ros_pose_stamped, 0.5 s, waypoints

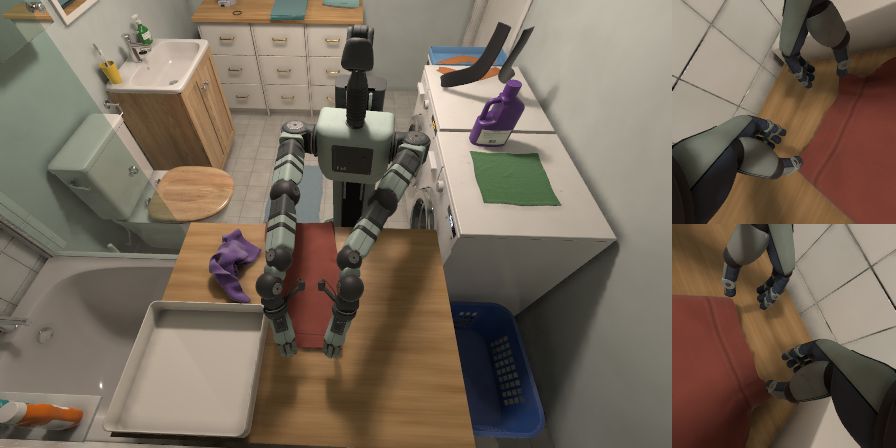R 727 -109 884, -5 -3 -100, 90 44 -6, 39, tips 15 30 105, 17 83 106, 3 80 105, -11 79 102. L 714 19 887, -6 1 -100, -97 23 6, 39, tips 15 -30 105, 18 -83 105, 3 -81 105, -11 -79 102. Base. Camera 973 63 1821, -58 -8 -81, -14 99 0
right_pose: {position: {x: 0.7268, y: -0.1094, z: 0.8837}, orientation: {x: -0.530, y: -0.848, z: 0.028, w: 0.013}}
right_gripper: {position: 0.0392}
right_thumb: {thumb_x: 0.0152, thumb_y: 0.0300, thumb_z: 0.1049}
right_index: {index_x: 0.0175, index_y: 0.0831, index_z: 0.1057}
right_middle: {middle_x: 0.0032, middle_y: 0.0805, middle_z: 0.1054}
right_ring: {ring_x: -0.0107, ring_y: 0.0793, ring_z: 0.1019}
left_pose: {position: {x: 0.7138, y: 0.0186, z: 0.8873}, orientation: {x: 0.620, y: -0.784, z: -0.022, w: 0.018}}
left_gripper: {position: 0.0391}
left_thumb: {thumb_x: 0.0149, thumb_y: -0.0301, thumb_z: 0.1048}
left_index: {index_x: 0.0177, index_y: -0.0832, index_z: 0.1053}
left_middle: {middle_x: 0.0031, middle_y: -0.0805, middle_z: 0.1054}
left_ring: {ring_x: -0.0107, ring_y: -0.0791, ring_z: 0.1024}
base: {forward: 0.0000, left: 0.0000, turn_left: 0.000}

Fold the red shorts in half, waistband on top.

right_pose: {position: {x: 0.7216, y: -0.1099, z: 0.8642}, orientation: {x: -0.530, y: -0.848, z: 0.028, w: 0.013}}
right_gripper: {position: 0.0388}
right_thumb: {thumb_x: 0.0153, thumb_y: 0.0302, thumb_z: 0.1050}
right_index: {index_x: 0.0176, index_y: 0.0823, index_z: 0.1055}
right_middle: {middle_x: 0.0033, middle_y: 0.0805, middle_z: 0.1053}
right_ring: {ring_x: -0.0107, ring_y: 0.0790, ring_z: 0.1019}
left_pose: {position: {x: 0.7093, y: 0.0172, z: 0.8662}, orientation: {x: 0.620, y: -0.784, z: -0.022, w: 0.018}}
left_gripper: {position: 0.0386}
left_thumb: {thumb_x: 0.0151, thumb_y: -0.0305, thumb_z: 0.1047}
left_index: {index_x: 0.0176, index_y: -0.0825, index_z: 0.1054}
left_middle: {middle_x: 0.0032, middle_y: -0.0807, middle_z: 0.1054}
left_ring: {ring_x: -0.0107, ring_y: -0.0794, ring_z: 0.1023}
